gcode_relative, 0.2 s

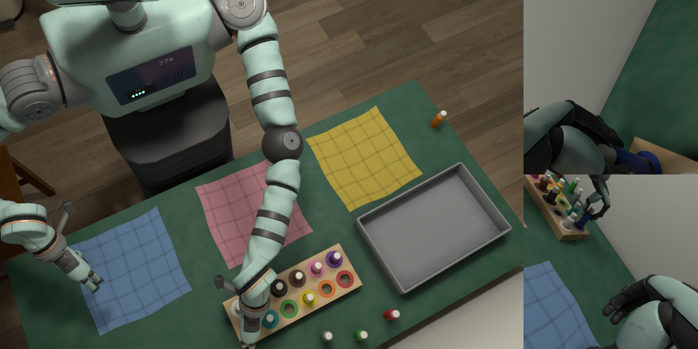R 386 -307 172, 0 0 -100, 97 26 0, 36, tips 13 15 104, 18 64 105, 3 64 105. L 648 -46 89, -3 1 -100, -89 46 3, 17, tips 13 -22 105, 18 -51 105, 4 -52 105. Base. Camera 682 -45 1152, -32 17 -93, 45 89 1

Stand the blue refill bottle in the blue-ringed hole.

T1 G91 G1 X0.0 Y0.0 Z0.0 A0.0 B0.0 C0.0 S36.7
T2 G91 G1 X-0.1 Y-0.1 Z-1.4 A0.0 B0.0 C0.0 S2.0
